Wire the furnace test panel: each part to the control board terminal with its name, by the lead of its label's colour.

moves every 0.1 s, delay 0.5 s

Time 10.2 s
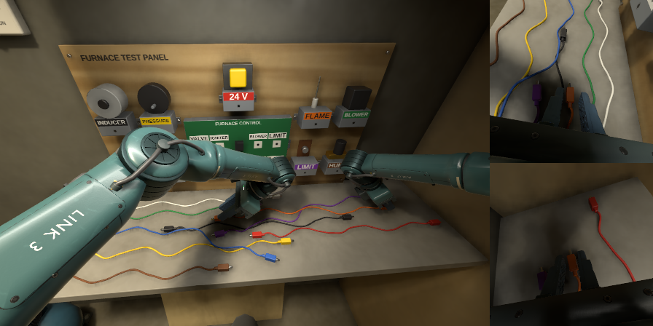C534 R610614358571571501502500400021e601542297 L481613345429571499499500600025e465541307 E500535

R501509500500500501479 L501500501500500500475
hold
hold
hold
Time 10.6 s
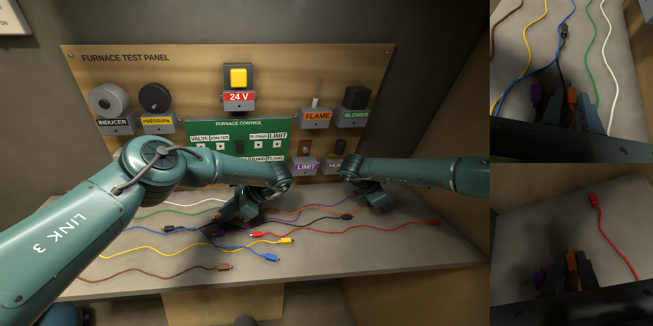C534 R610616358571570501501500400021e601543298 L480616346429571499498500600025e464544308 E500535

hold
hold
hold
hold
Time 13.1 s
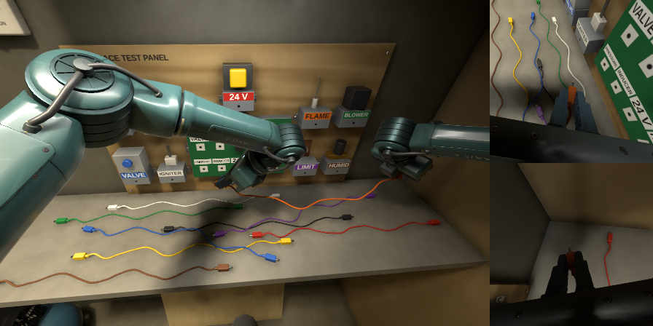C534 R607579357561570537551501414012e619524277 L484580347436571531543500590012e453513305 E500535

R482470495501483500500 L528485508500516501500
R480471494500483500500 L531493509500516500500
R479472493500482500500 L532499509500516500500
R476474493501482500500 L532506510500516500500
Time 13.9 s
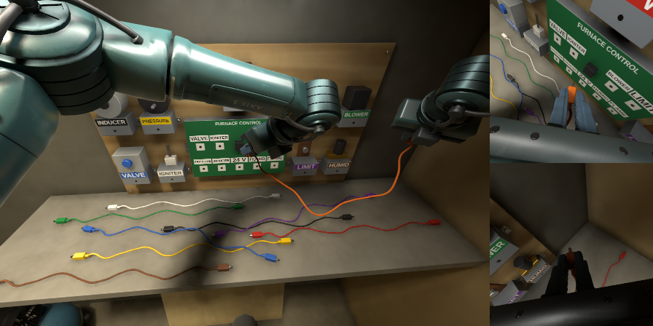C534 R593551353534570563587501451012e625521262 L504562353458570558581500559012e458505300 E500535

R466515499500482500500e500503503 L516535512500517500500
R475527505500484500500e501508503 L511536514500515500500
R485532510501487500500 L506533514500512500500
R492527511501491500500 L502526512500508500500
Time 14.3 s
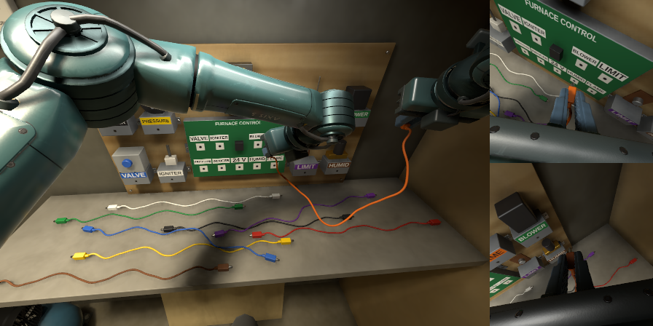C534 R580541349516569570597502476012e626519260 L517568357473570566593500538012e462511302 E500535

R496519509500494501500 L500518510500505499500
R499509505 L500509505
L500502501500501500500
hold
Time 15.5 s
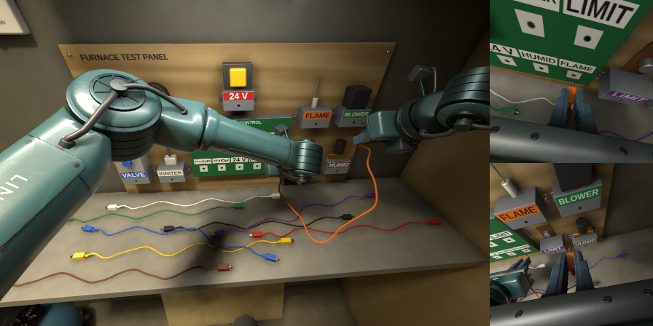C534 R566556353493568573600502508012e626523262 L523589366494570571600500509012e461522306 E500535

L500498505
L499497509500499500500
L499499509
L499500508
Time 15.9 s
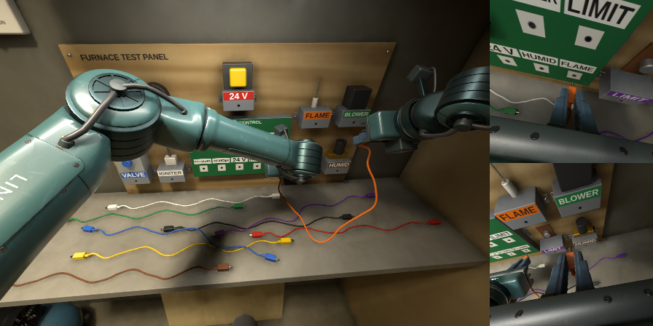C534 R566556353493568573600502508012e626523262 L523589366494570571600500509012e461522306 E500535

L499501509
L499501512
L499501515
L498501518
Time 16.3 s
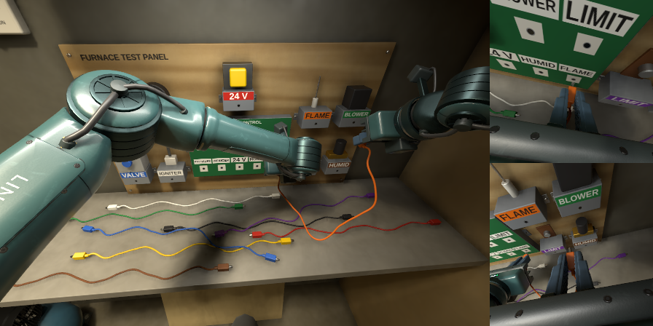C534 R566556353493568573600502508012e626523262 L523589369493570571600500510012e461523306 E500535

L498501517
hold
hold
L499501510
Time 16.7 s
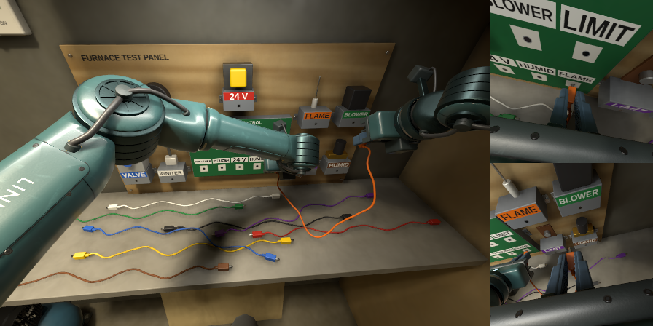C534 R566555354493568573600502508012e626523263 L523589371493571570599500510012e462524307 E500535

L499501506
L499501502
L500501499
L500501499
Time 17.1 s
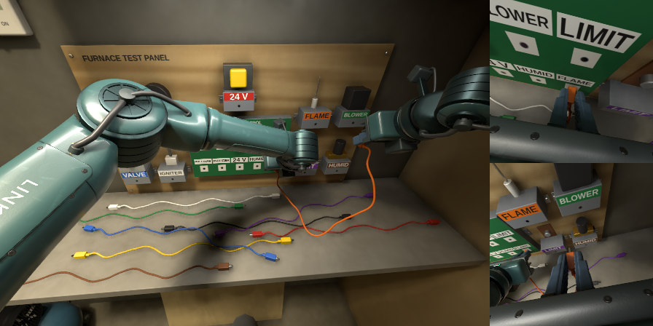C534 R566555354493568573600502508012e626523263 L523589373493572569600501510012e462525307 E500535

hold
hold
L500501499500500500510
L500501499500500500508
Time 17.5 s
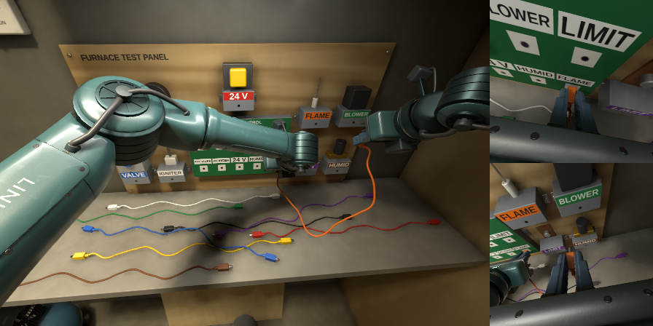C534 R566556353493568573600502508012e626523262 L523588372493570571600500510012e461523306 E500535

hold
hold
R500499497 L500498495
R499497492 L499495486
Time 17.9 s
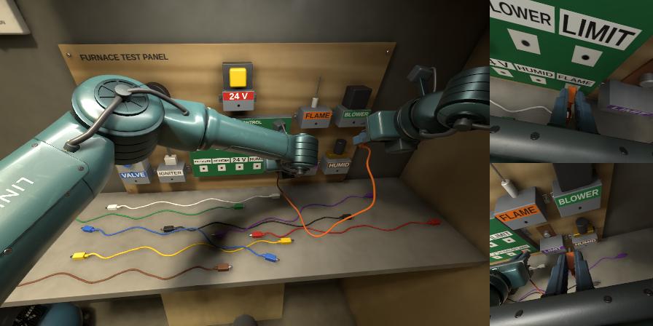C534 R566556353493568573600502508012e626523262 L523589372493570571600500509013e461523306 E500535

R494495492500500499500 L494491475500497500500
R485493497 L484487467500491500500
R478494504500501499500 L475487465499486500500
R477497510 L469488468499483500500
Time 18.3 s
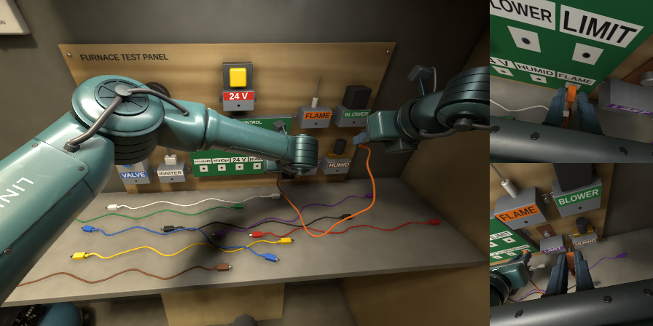C534 R566556353493568573600502508012e626523262 L523589371493570571600500510020e461523306 E500535

R478500513 L465490471499482500500
R479502515e483487521 L462492473499482500500
R480502517 L460493474500484500500
R483502519500500499500 L460494475500487500500e479485496
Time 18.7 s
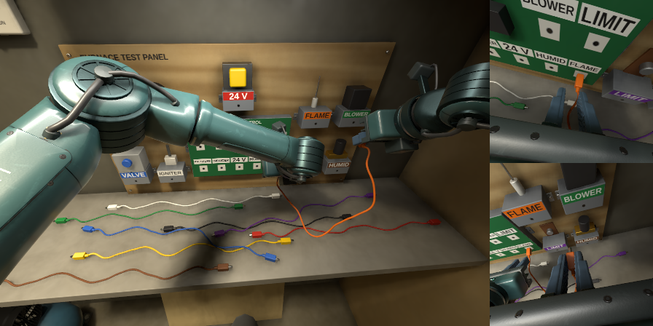C534 R562553351494568573600501508012e624520265 L518584359487570571598500518020e457515305 E500535

R489503517 L465496479499491500500
R495502514 L474497486
R498501509 L485498492
L494499496
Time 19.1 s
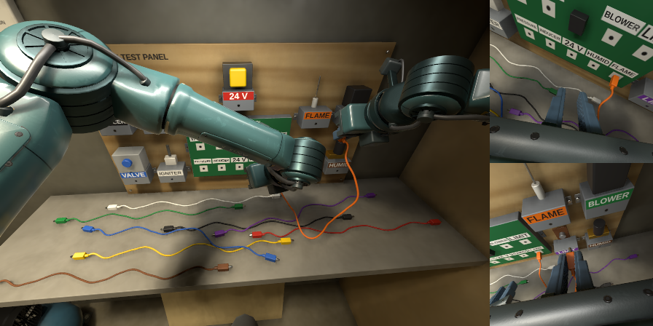C534 R552553357495568573600500507012e616515275 L502580347470570564591500542020e450509304 E500535

hold
R501500500
hold
hold
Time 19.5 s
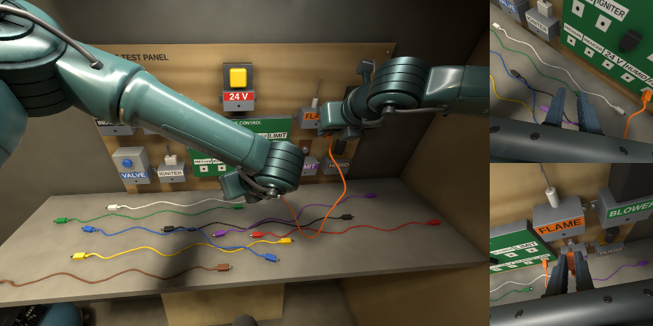C534 R548554364496569573600499507012e612514280 L489579339464571561586500551020e442505302 E500535

hold
L499500499
hold
hold
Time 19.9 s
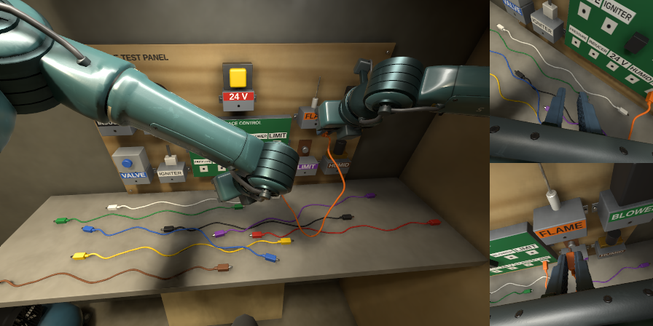C534 R548555365495568573600499507012e612514280 L489579338464571561586500551020e442505302 E500535

hold
R498497505499500501500
R495496511
R495498512
R498500510500499500500
R500500509
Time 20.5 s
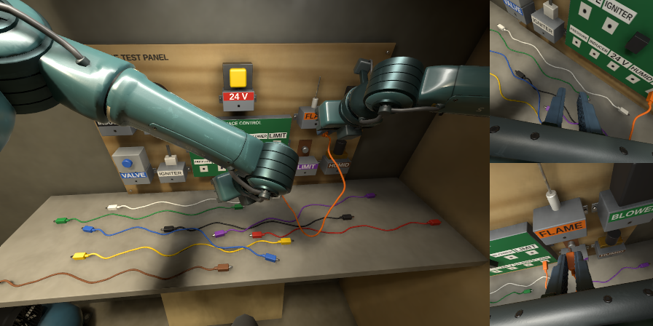C534 R548555365495568573600499507012e612514280 L488579338464571560586500551020e442505302 E500535

R500500510
R500500513
R500500516
R500500515 L500501502
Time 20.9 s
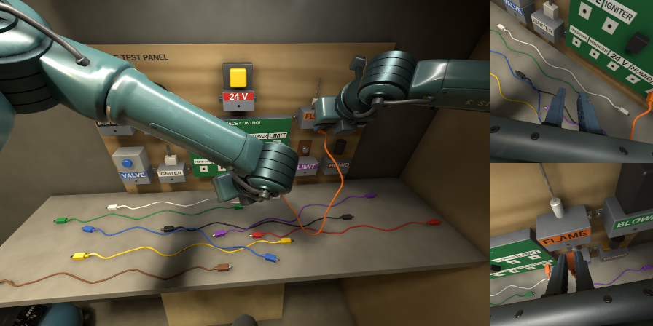C534 R547554369495569572600500507012e609513283 L488579338464571560586500551020e442505302 E500535

hold
hold
R501500507
R501501503
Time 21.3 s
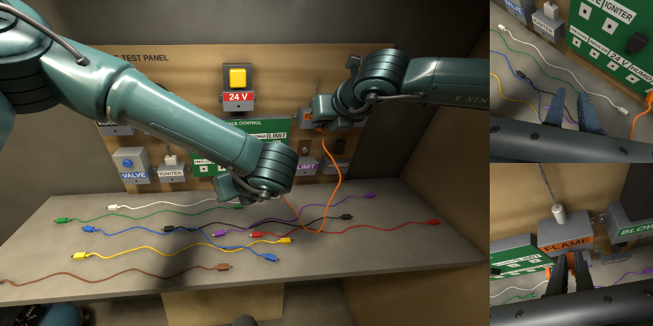C534 R546554372494570571600500508012e607514285 L488578338464571561586500551020e442505303 E500535

R501501500
R501501498
R500500498
R500500498
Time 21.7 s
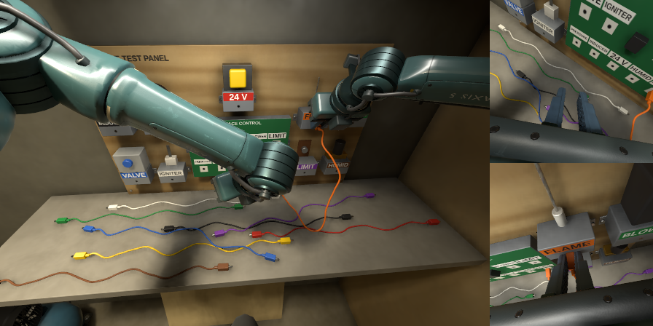C534 R546554372494571570600500508012e608513285 L488578338464571561586500551020e442505303 E500535

hold
hold
R500500499500500500500
hold
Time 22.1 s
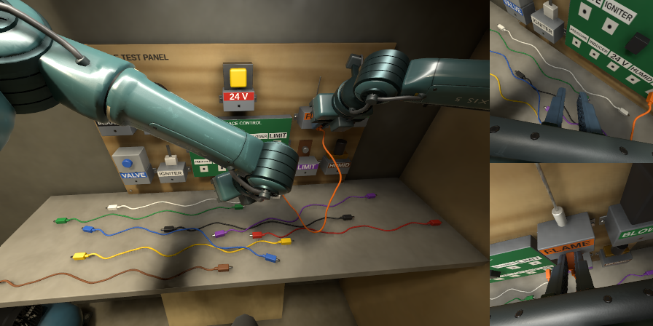C534 R546554371494569572600500508012e609514284 L488579338464571560586500551020e442505302 E500535

hold
hold
R500500500
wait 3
R500500500500500500510
R500500500500500500508
hold
hold
R500499497
R501497487500502500500 L500502497500498500500
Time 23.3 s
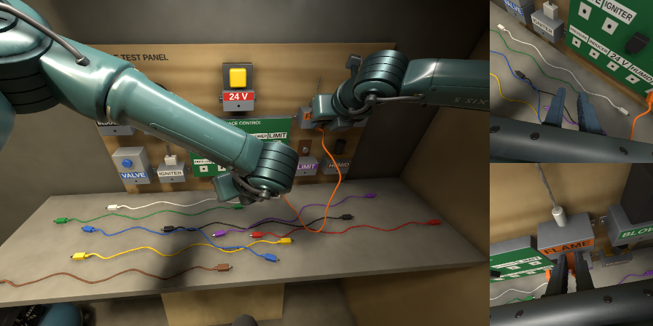C534 R546554371494569572600500508013e608514284 L488578338464571560586500551020e442505302 E500535

R503494476499504501500 L500505494500495500500
R504490464499507501500 L500508491500491499500
R507490459499510501500 L500510490500488499500
R518500463499512502500 L500510489500485499500
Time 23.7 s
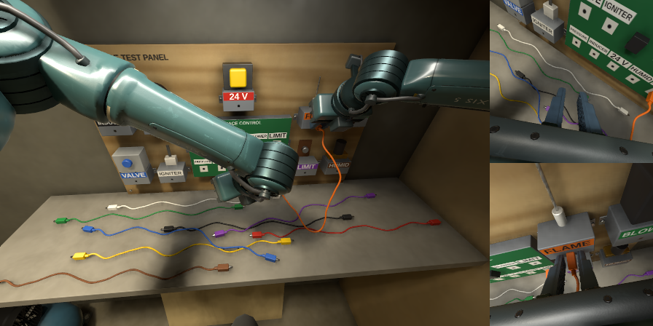C534 R546554371494569572600500508020e609514284 L488578338464571560586500551020e442505302 E500535

R531513472498514502500e517506480 L500511488499483498500
R538523484498514502500e517512482 L500512489499482498500
R539527493498514502500e515516486 L500512490500482499500
R539530498498514502500e512517489 L499511491500483499500
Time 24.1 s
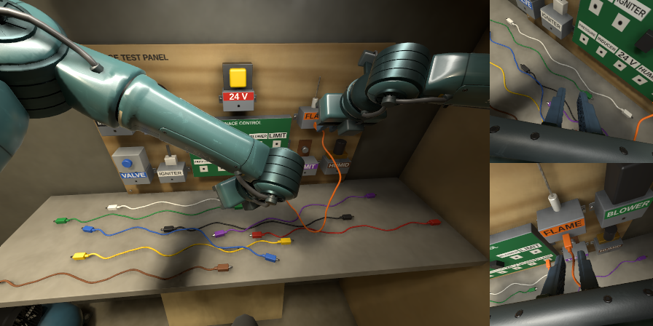C534 R548550357501570572600502498020e613512278 L488582335457571555579500562020e446507303 E500535

R538530501499514502500 L500511491499483498500
R537529502499514502500 L499512491499482498500
R536529502498514502514 L500512492500483499505
R536530503498514501500 L500513493500483499500
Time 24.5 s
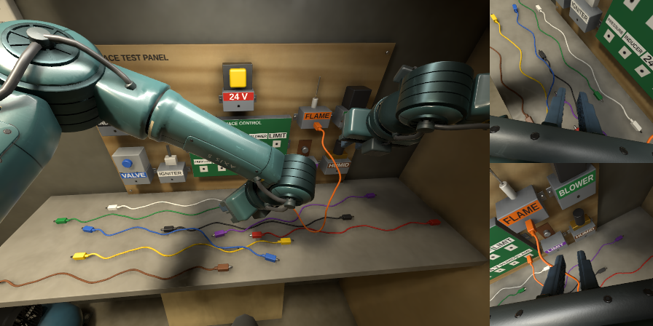C534 R563558349513571569597505477020e620517270 L488587330445573541559499581020e451513305 E500535

R536530505498514501500 L500513493499483498500
R536531508499514502500 L499514493499482498500
R534533512499514502500e498505506 L499514495500482499500
R527533521498514502500e491502519 L500515496500483499500
